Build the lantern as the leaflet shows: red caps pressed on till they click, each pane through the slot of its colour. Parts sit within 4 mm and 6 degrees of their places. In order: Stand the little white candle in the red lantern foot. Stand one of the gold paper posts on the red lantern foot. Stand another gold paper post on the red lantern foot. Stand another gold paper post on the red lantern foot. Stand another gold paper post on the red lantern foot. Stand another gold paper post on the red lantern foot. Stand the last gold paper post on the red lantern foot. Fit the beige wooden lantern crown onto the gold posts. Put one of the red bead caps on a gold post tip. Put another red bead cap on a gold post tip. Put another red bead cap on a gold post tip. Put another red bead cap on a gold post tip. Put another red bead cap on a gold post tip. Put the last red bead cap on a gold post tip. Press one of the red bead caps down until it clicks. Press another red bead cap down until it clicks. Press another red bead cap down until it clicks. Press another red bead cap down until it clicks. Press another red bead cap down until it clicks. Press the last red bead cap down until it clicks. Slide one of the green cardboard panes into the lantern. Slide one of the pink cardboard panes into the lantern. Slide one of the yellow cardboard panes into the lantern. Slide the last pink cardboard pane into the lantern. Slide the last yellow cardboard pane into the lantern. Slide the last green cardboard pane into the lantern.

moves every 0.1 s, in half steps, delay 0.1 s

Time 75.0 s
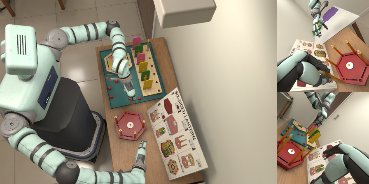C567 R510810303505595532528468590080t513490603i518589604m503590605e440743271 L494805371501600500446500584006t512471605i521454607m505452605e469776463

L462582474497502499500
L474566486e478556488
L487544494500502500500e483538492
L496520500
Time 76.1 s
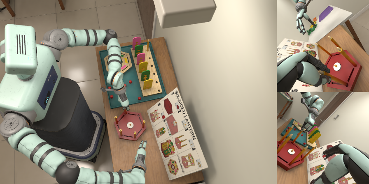C567 R510811303505595532528468590080t513490603i518589604m503590605e440743271 L488823366501600499447501585006t512471605i521454607m505452605e465791459

hold
hold
L497498502
L494498502
L494498502
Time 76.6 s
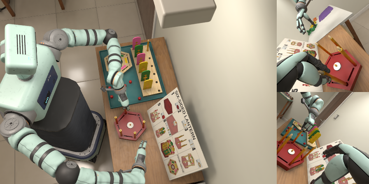C567 R510811303505595532528468590080t513490603i518589604m503590605e440743271 L488823367501600499447501585006t512471605i521454607m505452605e465791459

L494500502
L496502500
L497504499
L498508501
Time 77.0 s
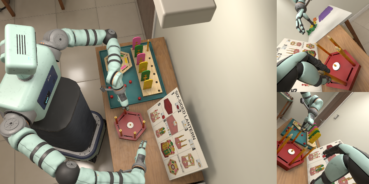C567 R510811303505595532528468590080t513490603i518589604m503590605e440743271 L487824367501600499447501585006t512471605i521454607m505452605e464791459

L501512502
L506512501
L507510500
L504506502
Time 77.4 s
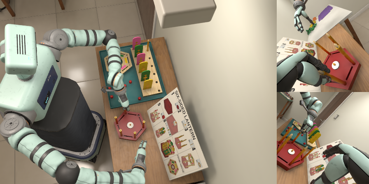C567 R510811303505595532528468590080t513490603i518589604m503590605e440743271 L488827367501600499447501585006t512471605i521454607m505452605e463793459

hold
L498498501
hold
Lt501496499i499503499
Lt500499500i500501500
Lt500501500i500499500m500499500
Lt500502500i500499500m500498500
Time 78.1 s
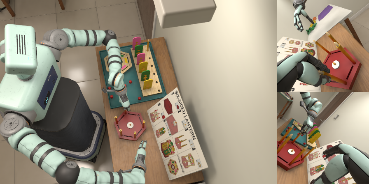C567 R510811303505595532528468590080t513490603i518589604m503590605e440743271 L489827367501600499447501585006t512471605i521454607m505452605e463793459

Lt500502500i499498500m500497500
Lt500502500i501493501m500497500
Lt501504500i500490500m500495500
Lt501505499i500488499m500494500
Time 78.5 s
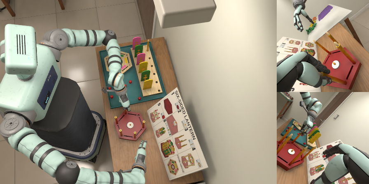C567 R510811303505595532528468590080t513490603i518589604m503590605e440743271 L489827367501600499447501585009t512474606i520455606m505449605e463793459

Lt501503499i500492498m500497500
Lt500501499i500496499
hold
Lt500499500i500501500
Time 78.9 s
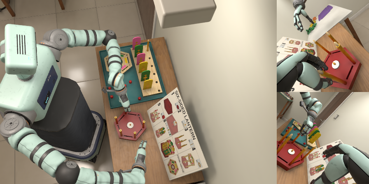C567 R510811303505595532528468590080t513490603i518589604m503590605e440743271 L488827367501600499447501585021t512477605i520444605m505445605e463793459

L498494501t500501500i500499500m500498500
L498480501
L498464501
L499450503
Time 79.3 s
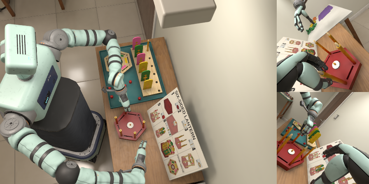C567 R510811303505595532528468590080t513490603i518589604m503590605e440743271 L489826367501600499447501585022t512478605i520444606m505444605e464792459

L505444511500498500500
L522446534
L536454560500496500500
L543462577500496500500
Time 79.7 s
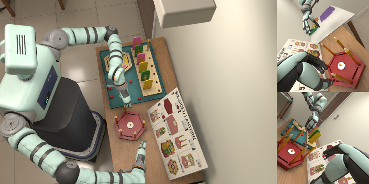C567 R510811303505595532528468590080t513490603i518589604m503590605e440743271 L491815370501600499446501584023t512478605i520443606m505443605e466785462

L545470588500494500500
L545476592500494500500e467474559
L542480594500494500500e464478554
L538484597500492500500e461476551
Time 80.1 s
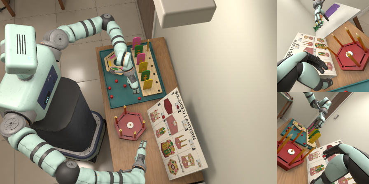C567 R510810303505595532528468590080t513490603i518589604m503590605e440743271 L501809389501600499443501582023t512478605i520443606m505443605e460777476

L537488598502492499500e461476546
L535492599502492499500
L531496599500492500500
L529498600501492502500
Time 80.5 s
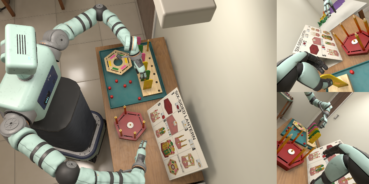C567 R510810303505595532528468590080t513490603i518589604m503590605e440743271 L510806410501600499438501579023t512478605i520443606m505443605e451771487

L527500601503492501500
L524502601502490499500
L522504600502490499500
L518506602500492500500
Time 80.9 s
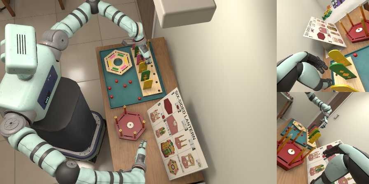C567 R510810303505595532528468590080t513490603i518589604m503590605e440743271 L516807433501600499433501575023t512478605i520443606m505443605e442766494

L517508603500494500500
L514512600503494501500
L512516600503494501500
L508520597502494499500
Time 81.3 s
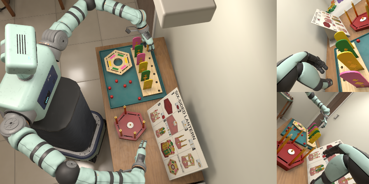C567 R510810303505595532528468590080t513490603i518589604m503590605e440743271 L520809456500600499430501571023t512478605i520443606m505443605e436765497

L506524591502494499500
L503522567
L499518539
L498510516
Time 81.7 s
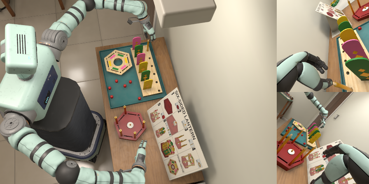C567 R510810303505595532528468590080t513490603i518589604m503590605e440744271 L522815475501600499427501568023t512478605i520443606m505443605e434767498

hold
hold
L496496498
L496498498
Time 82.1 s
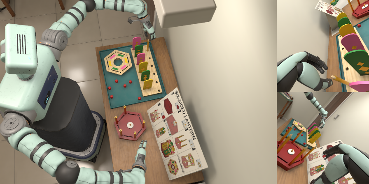C567 R510811303505595532528468590080t513490603i518589604m503590605e440744271 L523816477501600500427501568023t512478605i520443606m505443605e434769498

L496510498
L496522498
L496534498
L496542498t500497500i500504500m500503500
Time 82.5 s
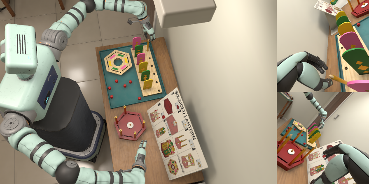C567 R510810303505595532528468590080t513490603i518589604m503590605e440744271 L522819477501600500427501568023t512478605i520443606m505443605e434770498

L496538498t500494500i500506500m500505500
L496528498i500506500m500505500
L496512498t500495500i500506500m500505500
Lt500495500i500506500m500505500
